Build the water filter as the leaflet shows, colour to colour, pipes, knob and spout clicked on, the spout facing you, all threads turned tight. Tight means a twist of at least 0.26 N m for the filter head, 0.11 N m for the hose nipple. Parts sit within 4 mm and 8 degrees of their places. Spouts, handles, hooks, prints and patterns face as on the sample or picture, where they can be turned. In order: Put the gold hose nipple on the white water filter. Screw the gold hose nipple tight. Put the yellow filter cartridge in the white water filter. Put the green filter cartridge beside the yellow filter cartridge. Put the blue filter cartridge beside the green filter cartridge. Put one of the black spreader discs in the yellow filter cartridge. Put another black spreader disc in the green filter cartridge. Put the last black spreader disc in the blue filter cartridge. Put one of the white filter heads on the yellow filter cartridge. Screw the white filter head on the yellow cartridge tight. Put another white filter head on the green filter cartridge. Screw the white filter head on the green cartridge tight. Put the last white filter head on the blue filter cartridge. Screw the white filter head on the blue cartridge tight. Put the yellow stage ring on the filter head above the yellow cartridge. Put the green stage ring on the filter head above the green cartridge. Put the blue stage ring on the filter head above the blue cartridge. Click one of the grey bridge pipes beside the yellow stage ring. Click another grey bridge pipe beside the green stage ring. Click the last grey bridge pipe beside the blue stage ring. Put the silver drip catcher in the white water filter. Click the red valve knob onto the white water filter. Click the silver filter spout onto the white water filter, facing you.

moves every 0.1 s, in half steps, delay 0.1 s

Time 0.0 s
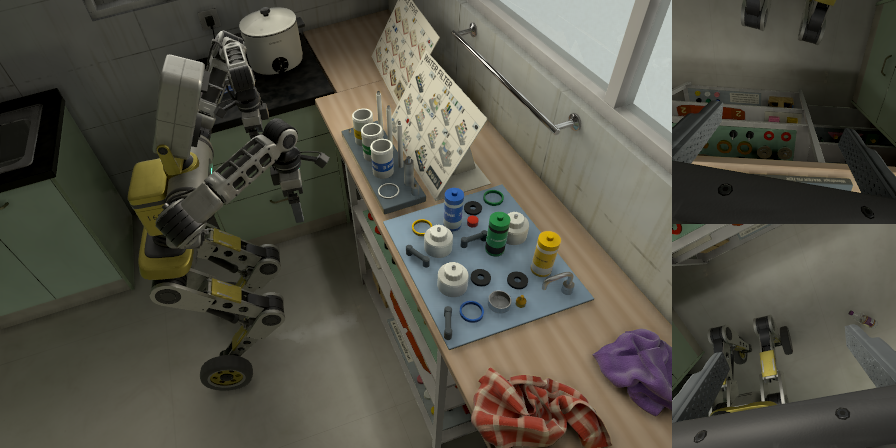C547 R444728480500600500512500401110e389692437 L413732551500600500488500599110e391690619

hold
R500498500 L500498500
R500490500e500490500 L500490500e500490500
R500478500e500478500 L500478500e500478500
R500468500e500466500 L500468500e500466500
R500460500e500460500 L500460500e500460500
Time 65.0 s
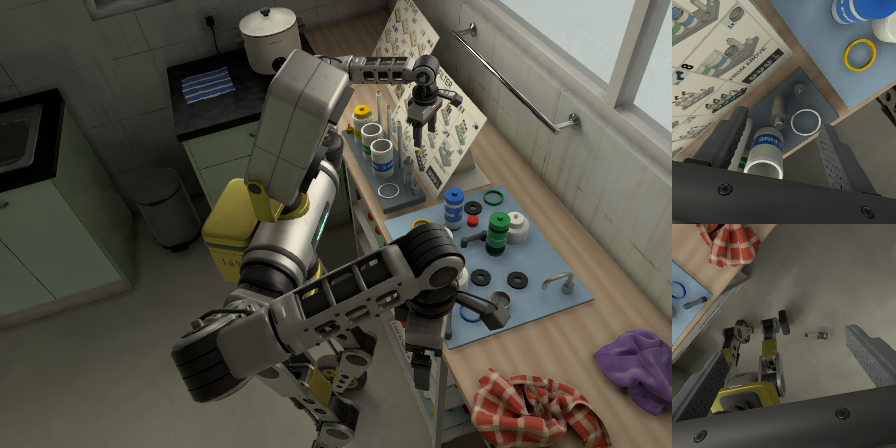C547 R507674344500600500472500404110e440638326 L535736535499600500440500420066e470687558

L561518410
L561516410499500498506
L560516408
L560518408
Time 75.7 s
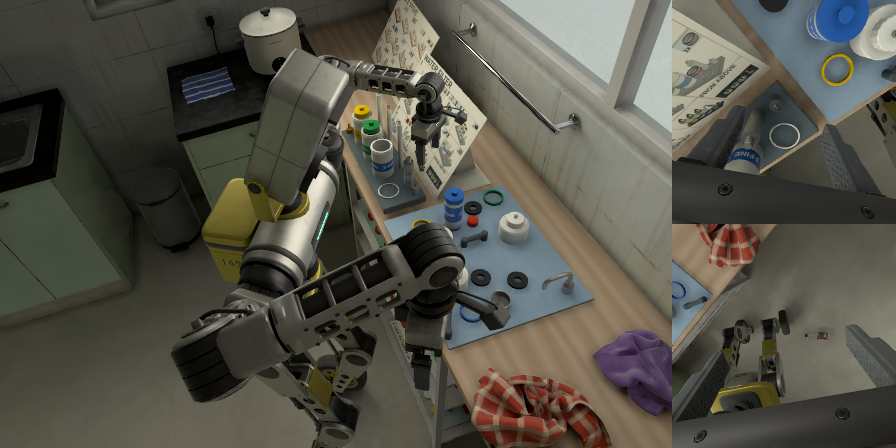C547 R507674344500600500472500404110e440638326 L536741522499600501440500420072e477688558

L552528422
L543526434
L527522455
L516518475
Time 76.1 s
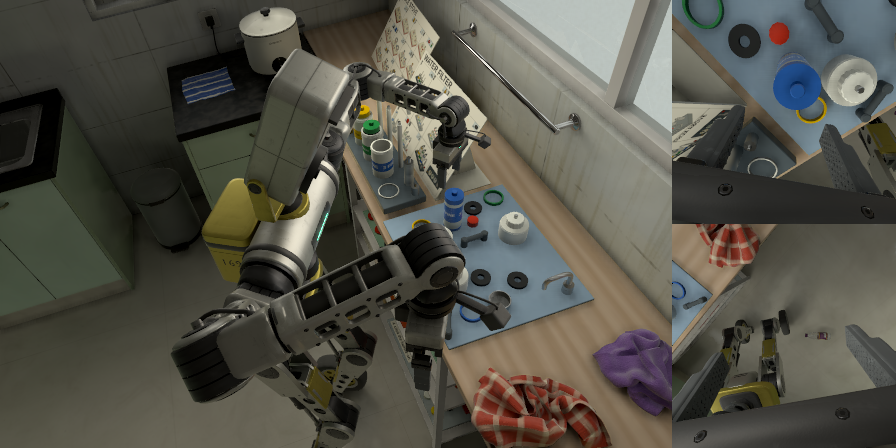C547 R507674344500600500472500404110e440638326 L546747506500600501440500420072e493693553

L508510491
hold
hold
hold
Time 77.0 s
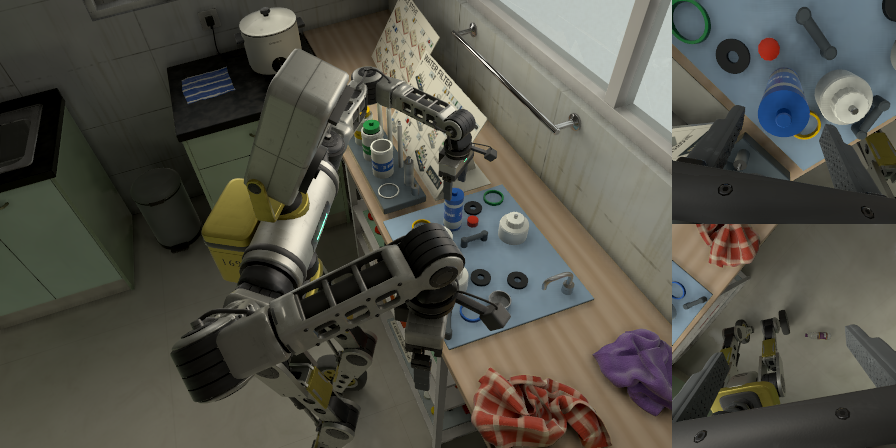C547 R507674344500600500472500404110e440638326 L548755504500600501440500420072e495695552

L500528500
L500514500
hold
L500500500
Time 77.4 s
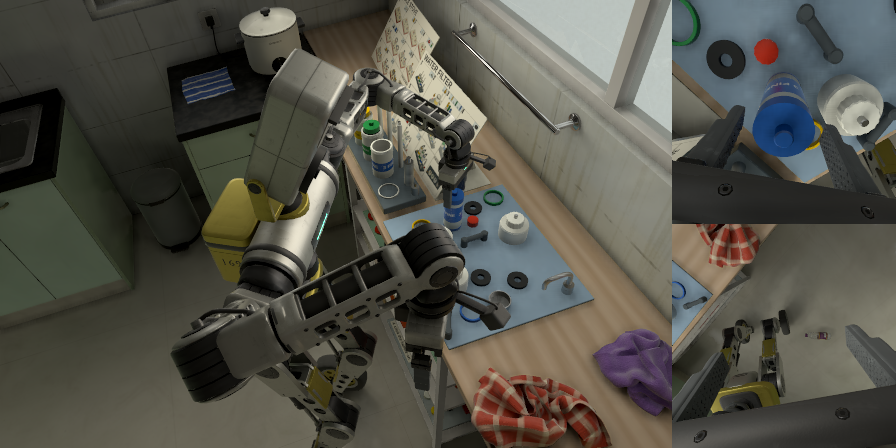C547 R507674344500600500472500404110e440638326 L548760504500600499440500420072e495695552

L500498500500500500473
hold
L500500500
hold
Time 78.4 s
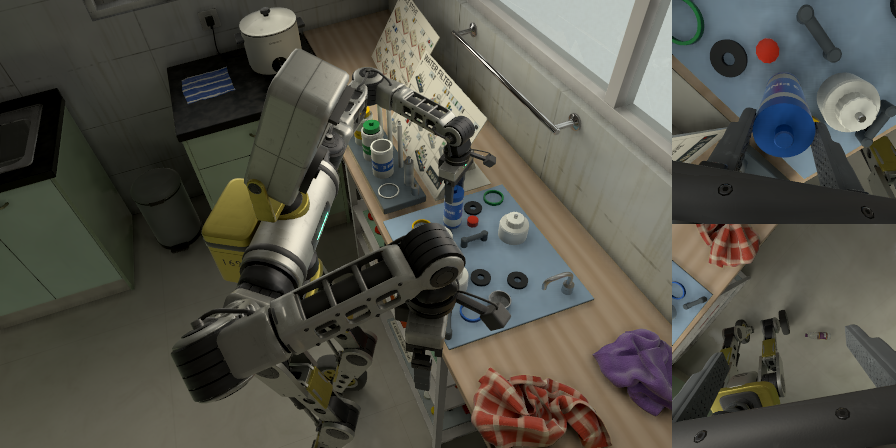C547 R507674344500600500472500404110e440638326 L547755505500600500440500420052e494694553

L472430535
L460428551
L451430563
L446434570e417482515
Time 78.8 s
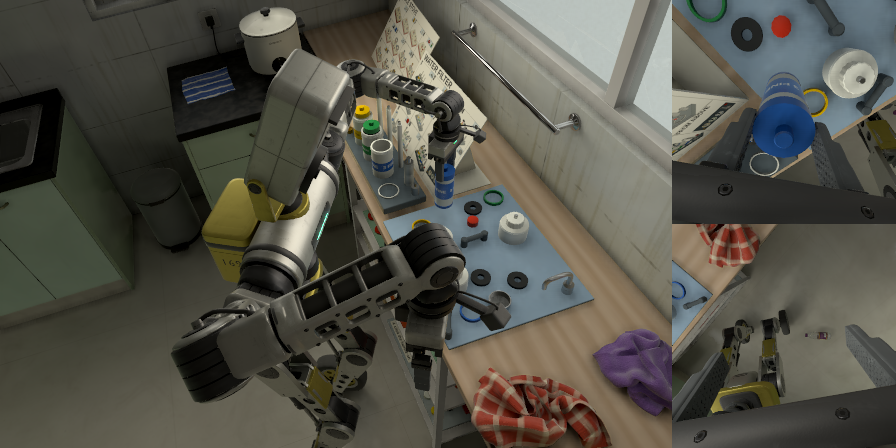C547 R507674344500600500472500404110e440638326 L541742513500600499440500420052e485690556

L444438571
L444440571
L443446574
L442456575
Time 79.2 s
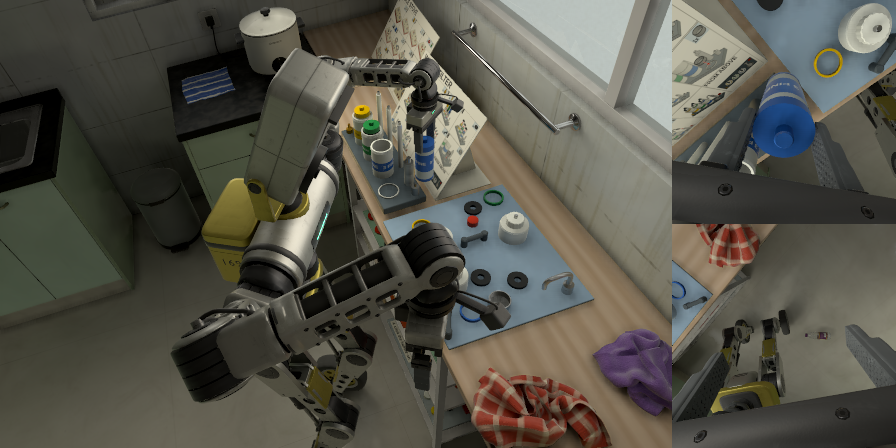C547 R507674344500600500472500404110e440638326 L529728529500600499440500420052e466687558

L437470580e413474485
L435482583e408460477
L434490586e415468473
L435496583e428490475
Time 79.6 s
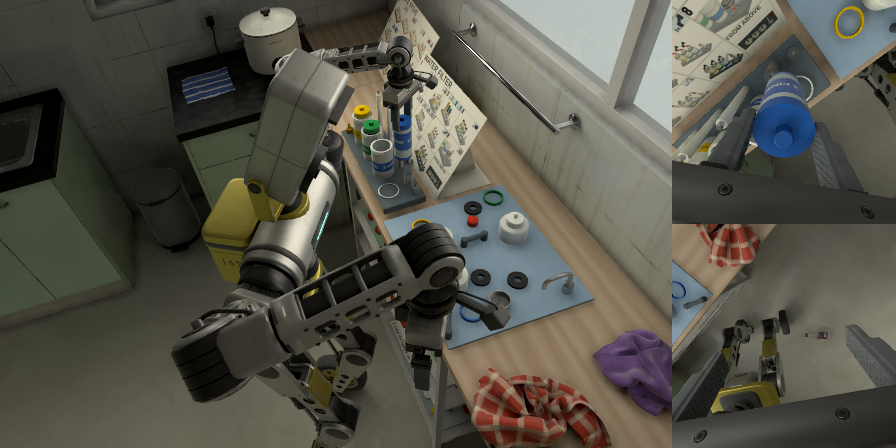C547 R507674344500600500472500404110e440638326 L515723546500600499440499420052e447681556

L442502575
L452504562
L468504541503500501500
L482504524
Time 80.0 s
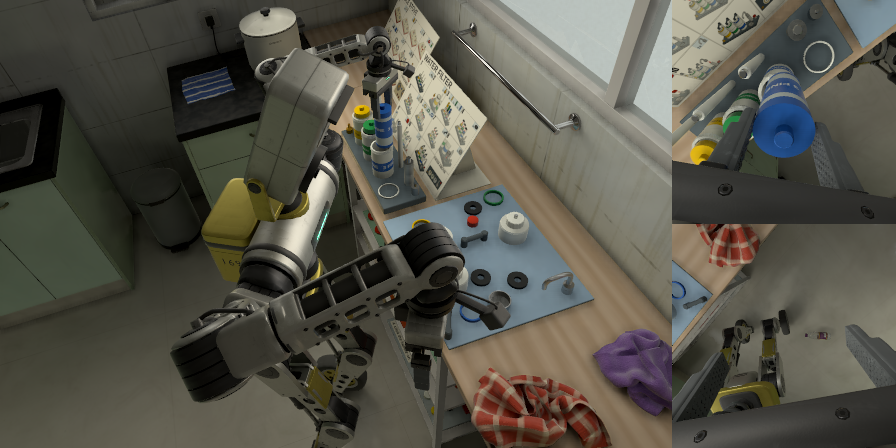C547 R507674344500600500472500404110e440638326 L503723562500600499440500420052e433680550

L493502511
L498500504
hold
hold
L502506499
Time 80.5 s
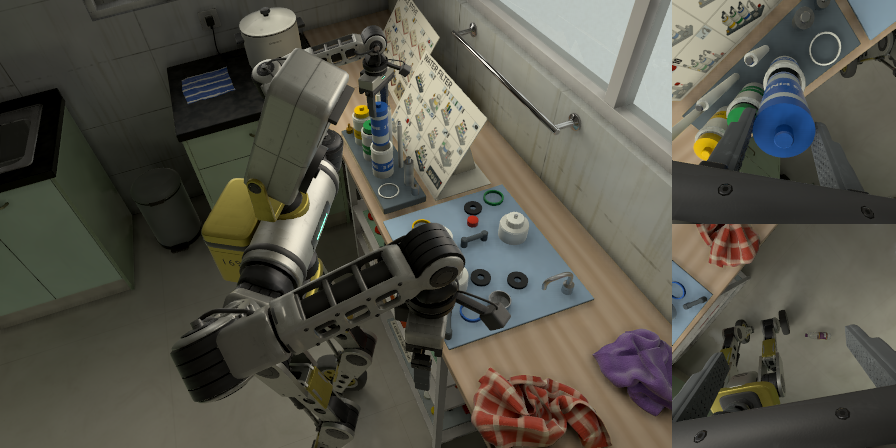C547 R507674344500600500472500404110e440638326 L502724564500600500440500420052e432680550

L501518497
L501532497
L500546500
L500570500e498518501
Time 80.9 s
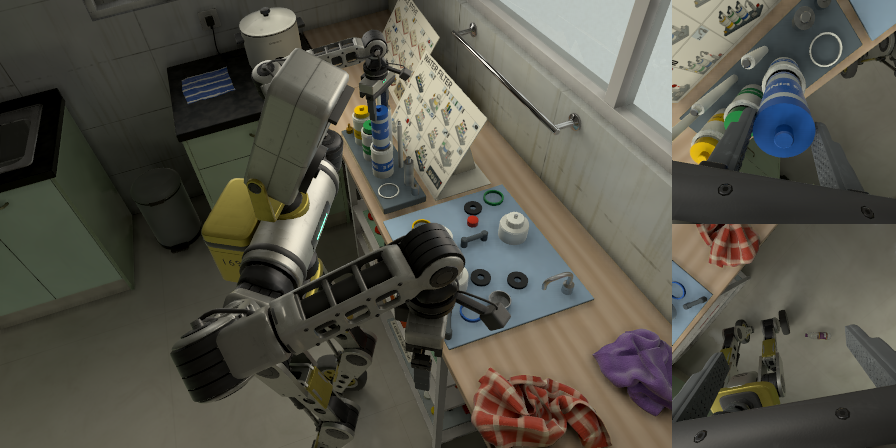C547 R507674344500600500472500404110e440638326 L502728563500600500440500420052e432681550

L500588500e497526502
L500594500e502522503
L500588500e505518504
L499562498
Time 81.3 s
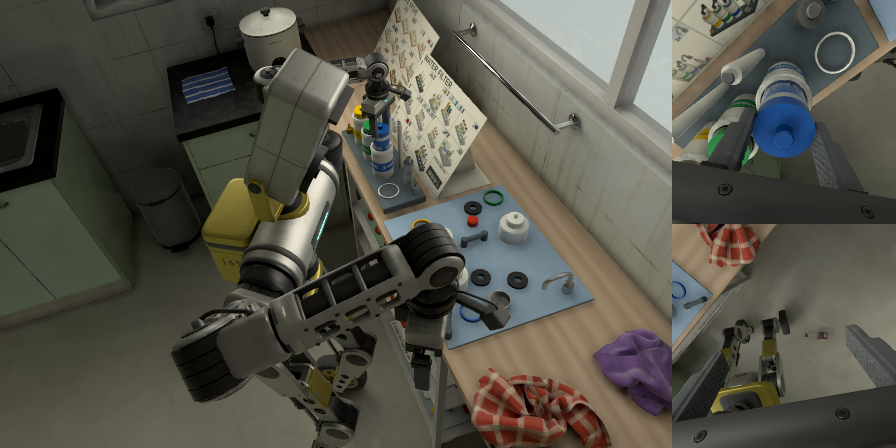C547 R507674344500600500472500404110e440638326 L502748563500600500440500420052e432686550

L499534498
L500514500
hold
hold
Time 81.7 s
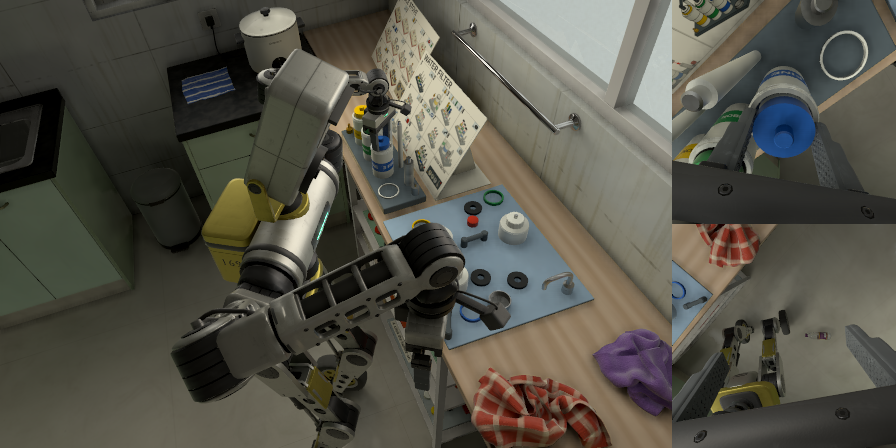C547 R507674344500600500472500404110e440638326 L502755563500600500440500420052e432687551

hold
L500502500500502500514
hold
L500502500500500500500
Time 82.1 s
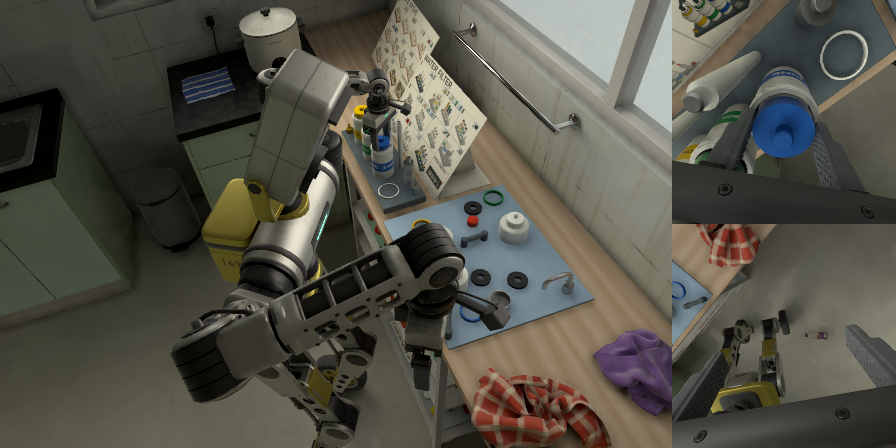C547 R507674344500600500472500404110e440638326 L502755563500600500439500420066e432687551

hold
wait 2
L500488500
L500472500
L500448500
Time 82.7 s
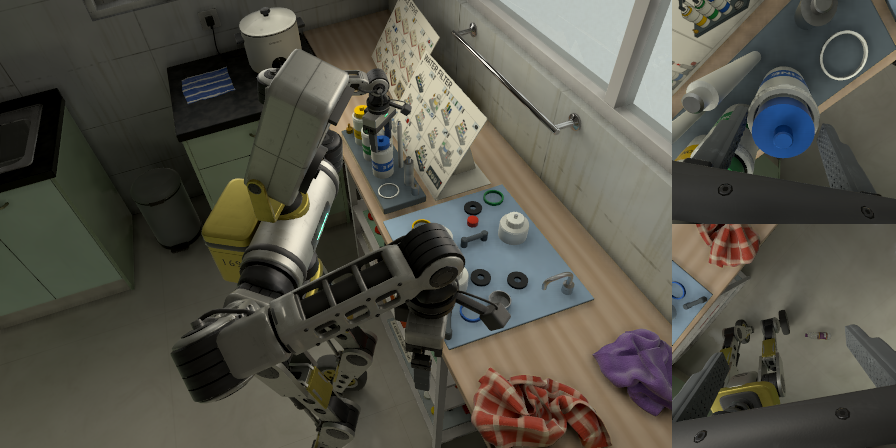C547 R507674344500600500472500404110e440638326 L502753563500600500440500420066e432686551

L501428497e495488496
L507420489e502488499
L517424477e512488505
L531446457e525490511
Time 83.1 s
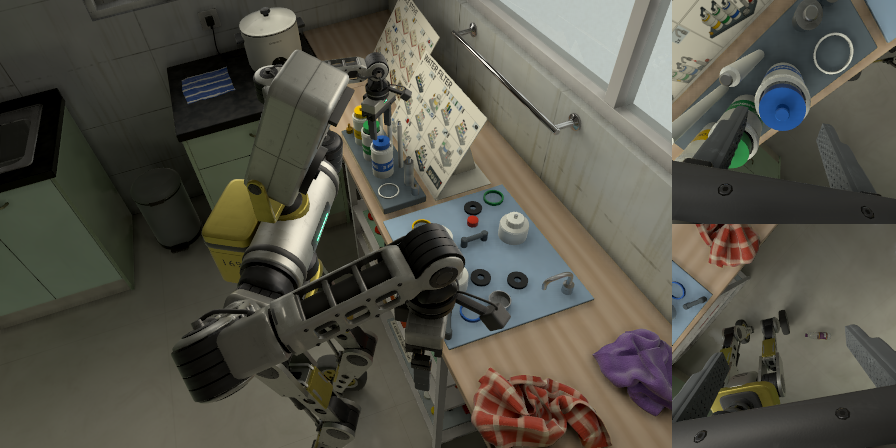C547 R507674344500600500472500404110e440638326 L503738562500600500440500420066e432683550

L543470438e539492517
L555494423500502500500e554500522
L561510414
L565520412
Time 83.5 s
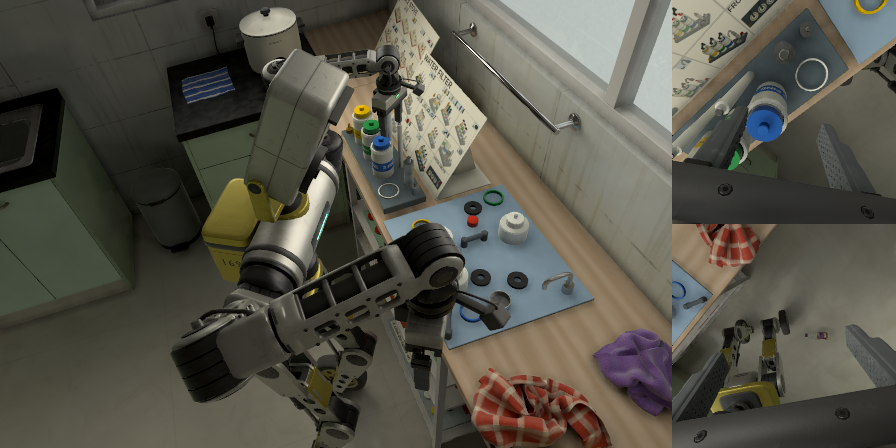C547 R507674344500600500472500404110e440638326 L513733547500600500439500421066e443683555

L564522410
L562524411498502501500
L562524411
L564524410499502498500
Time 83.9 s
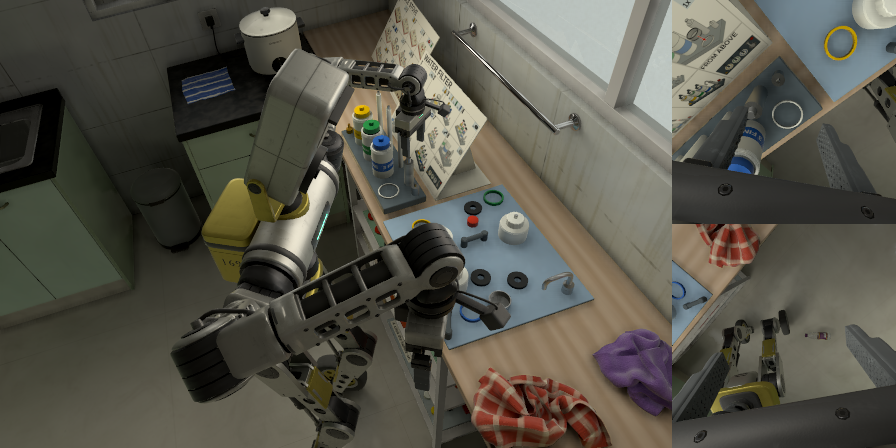C547 R507674344500600500472500404110e440638326 L525737530499600500439500421066e459683558

L562524411499502498500
L562522411499502498500
L562522411
L564524410500502500500
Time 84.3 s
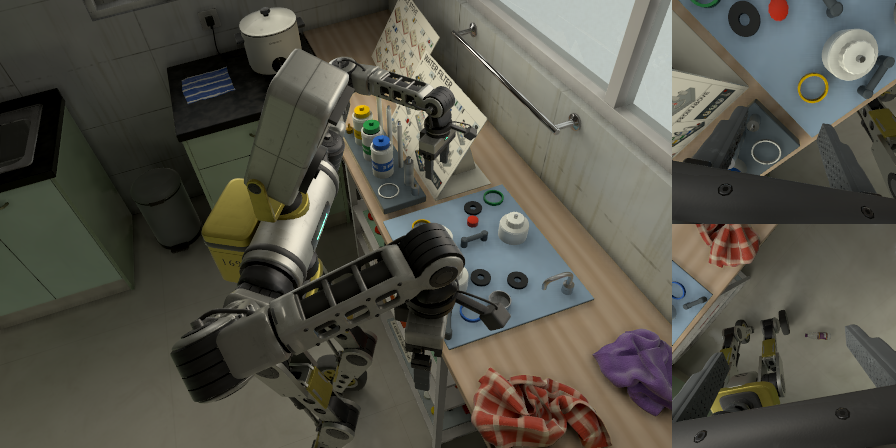C547 R507674344500600500472500404110e440638326 L538742511500600500437500422066e483689557

L563524413
L562522411e596532447
L562522411499502498503e590526439
L564522410e585524431
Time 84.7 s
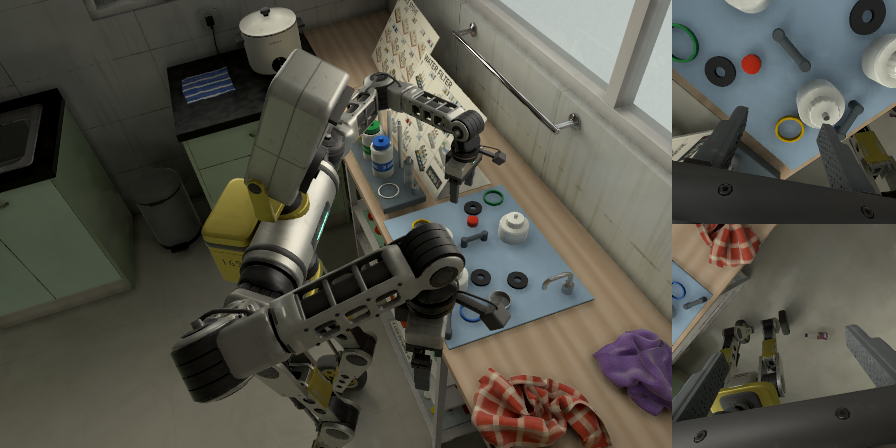C547 R507674344500600500472500404110e440638326 L554748489499600500437500423067e511699543

L562524411
L562524411499502498500
L563524413
L563524413500502500500
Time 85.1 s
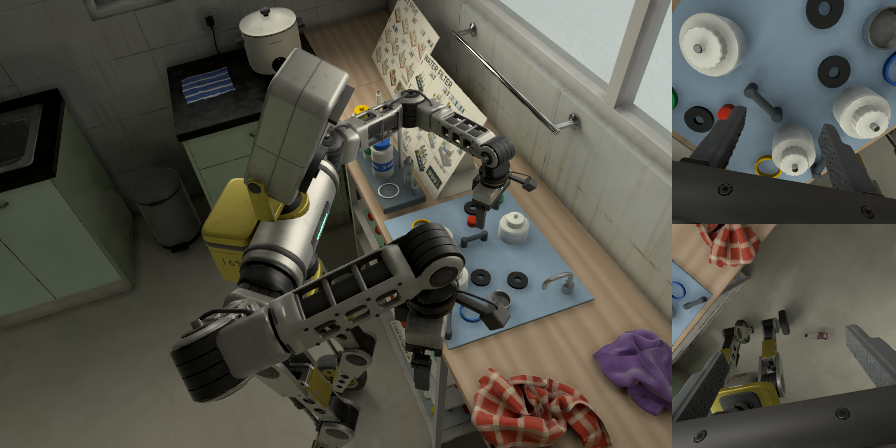C547 R507674344500600500472500404110e440638326 L567753470500600500436500423069e526704525

L560526415500502500500
L552528429
L540528445499502498500
L527522466
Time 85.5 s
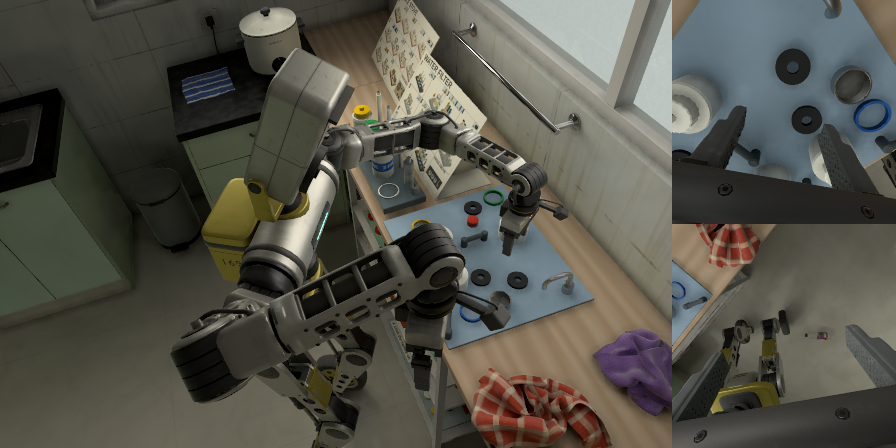C547 R507674344500600500472500404110e440638326 L579759453499600500435499424069e534707507

L513518483
L506510494
L502504499
hold
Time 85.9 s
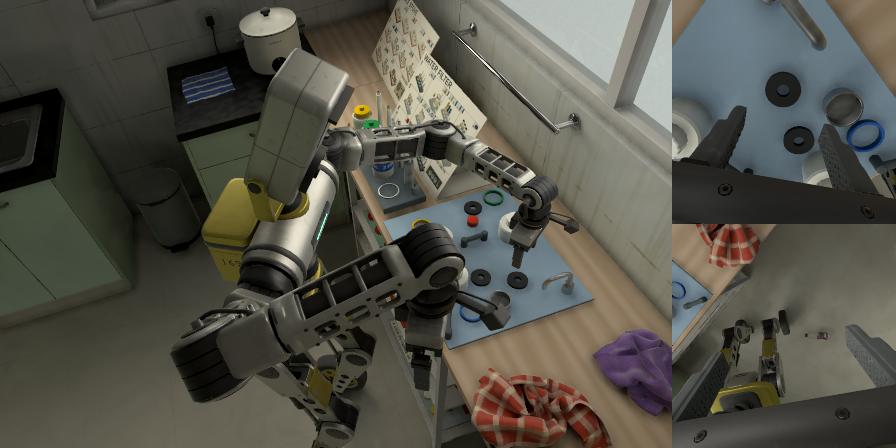C547 R507674344500600500472500404110e440638326 L582762449500600500434500424069e535708504

hold
L501514502
L501532502
L500560500
L500582500
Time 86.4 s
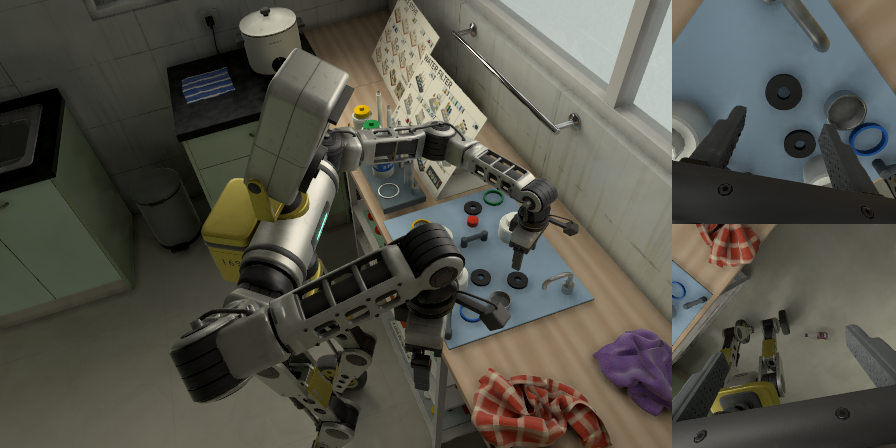C547 R507674344500600500472500404110e440638326 L582765449500600500434500424069e535709504

L500592500
L500586500
L500564500
L500538500
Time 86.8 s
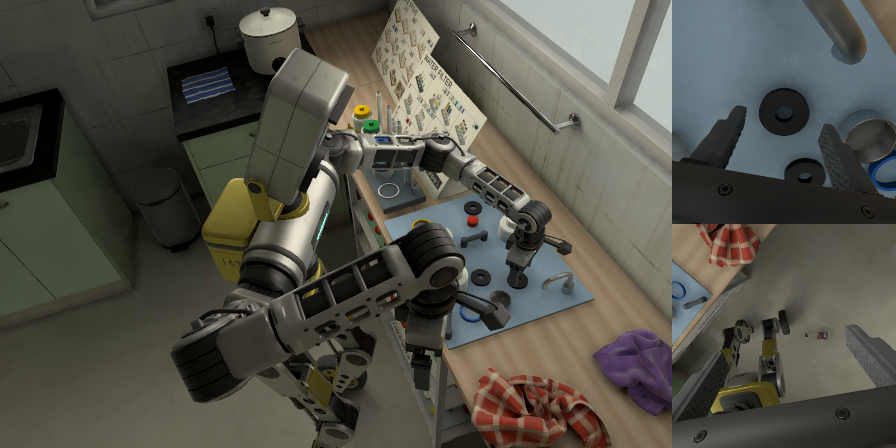C547 R507674344500600500472500404110e440638326 L582786449499600500435499424069e533718500

L501518502
hold
hold
L499498498500500500475
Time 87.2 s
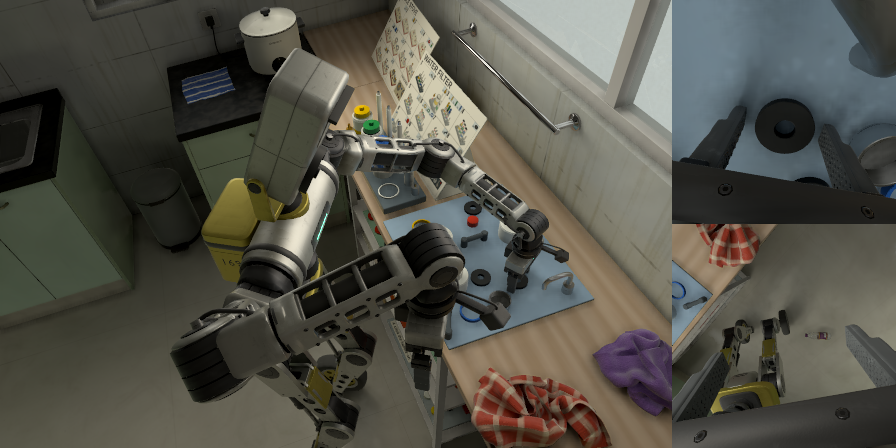C547 R507674344500600500472500404110e440638326 L582789449500600500434500424069e533719500

hold
L500500500
hold
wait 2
L498488501
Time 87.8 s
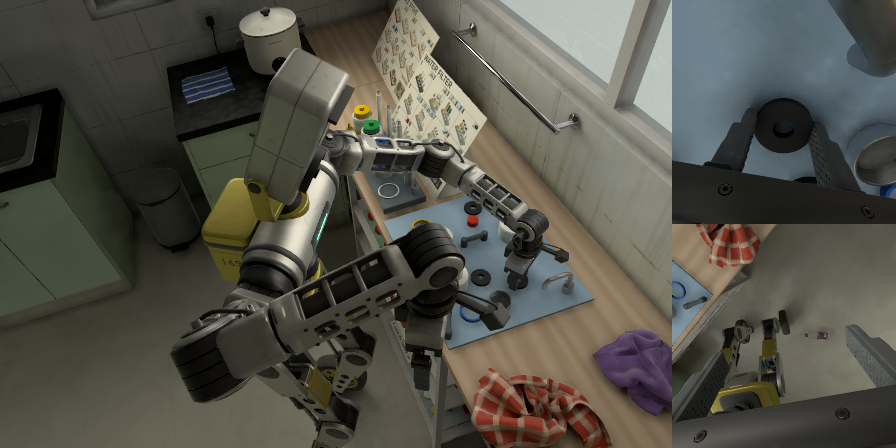C547 R507674344500600500472500404110e440638326 L582789449500600500434500425049e533719500

L498476504
L491460517
L482450533
L468446553
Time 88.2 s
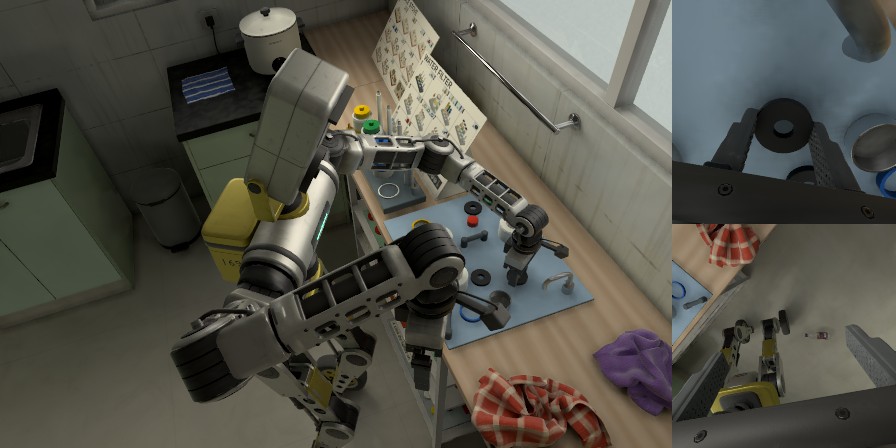C547 R507674344500600500472500404110e440638326 L581784451500600500434500425049e533717503

L457450571
L451454583
L447458588
L448462590
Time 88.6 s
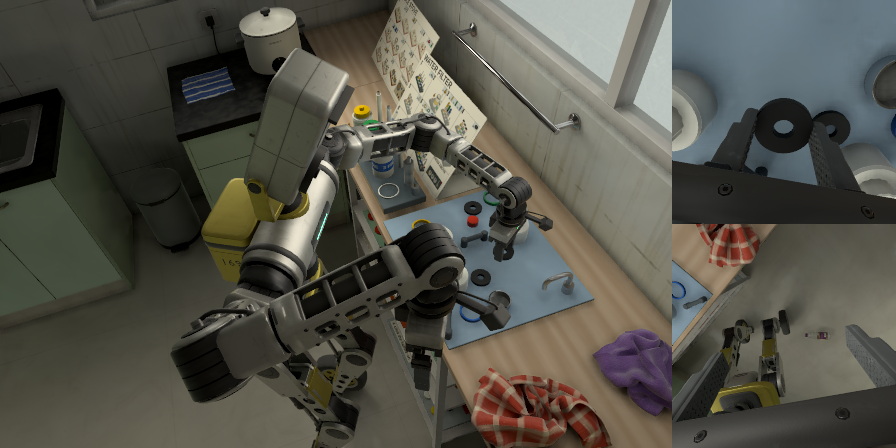C547 R507674344500600500472500404110e440638326 L571772468500600500434500425049e524710526

L446462591
L446462591
L446460591
L446460591
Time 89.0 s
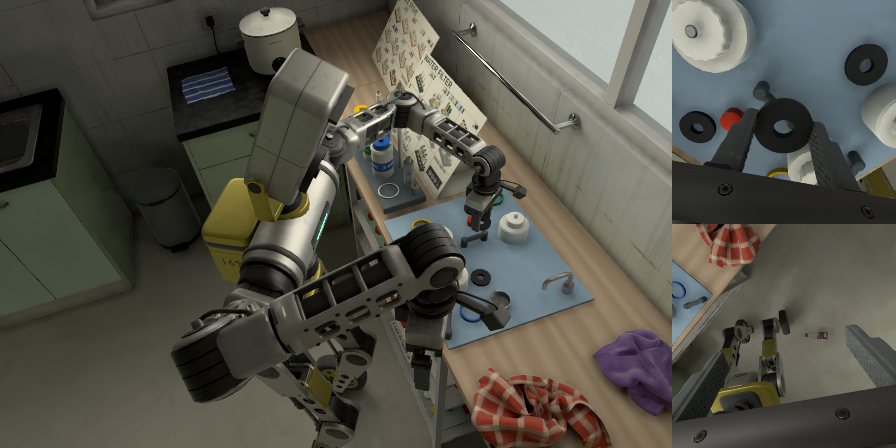C547 R507674344500600500472500404110e440638326 L561764485500600500434500425049e514704539

L446460591
L445462589
L447462588
L448460590
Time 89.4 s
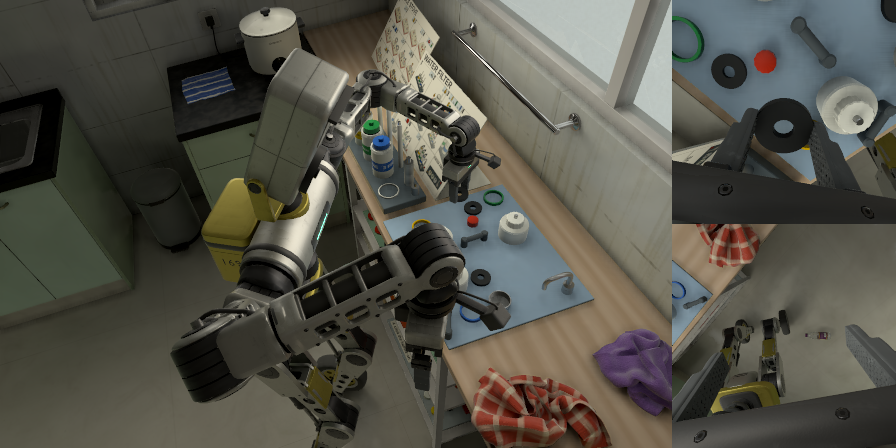C547 R507674344500600500472500404110e440638326 L549756505500600500434500425049e495695552

L446460591e401460524
L446460591e405470515
L448460590
L448460590
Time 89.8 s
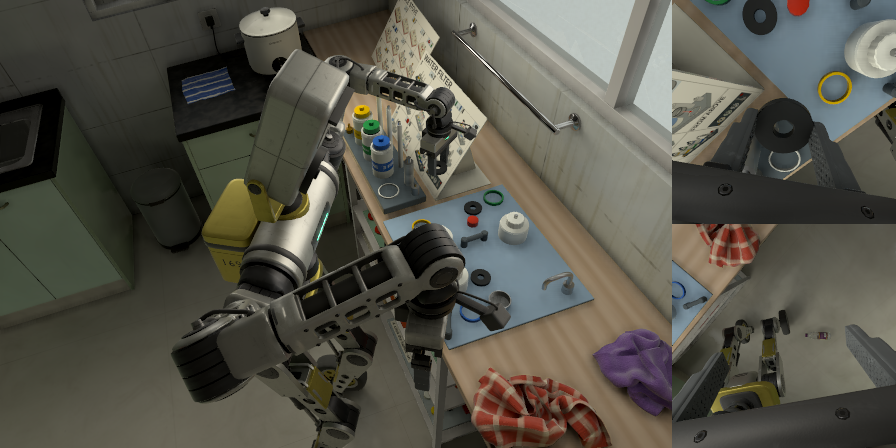C547 R507674344500600500472500404110e440638326 L536746527500600499434500425049e469685558

L446462591
L446462591502500499500
L446464591
L447472593e439494486
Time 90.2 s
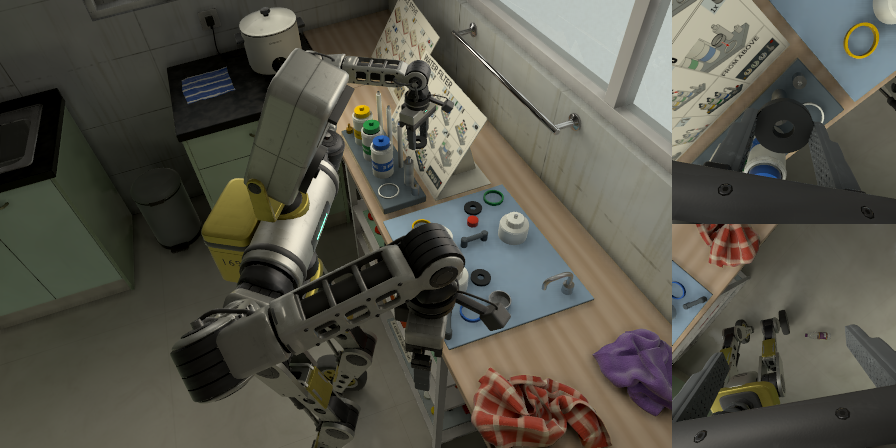C547 R507674344500600500472500404110e440638326 L525737546501600500434500425049e451680556

L445480594
L444488595
L442496596
L442500596
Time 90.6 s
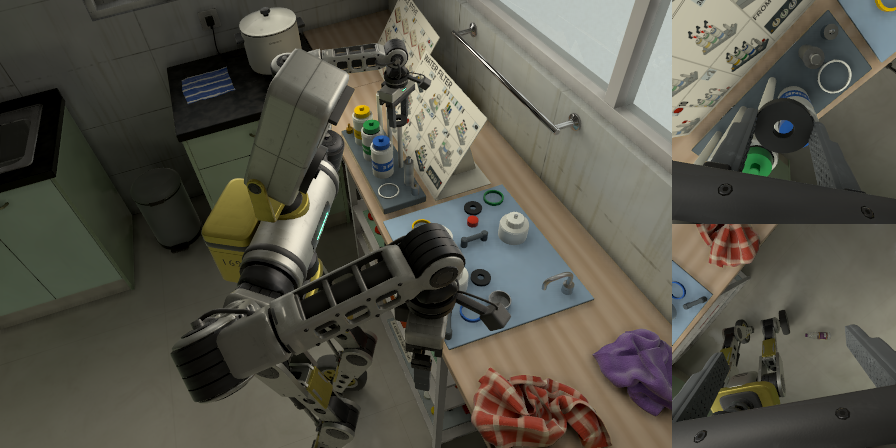C547 R507674344500600500472500404110e440638326 L513734567501600499434500425049e441679553

L445500596e480506493
L445500596e489508497
L442502596501500502500e498506501
L444510592e505510504
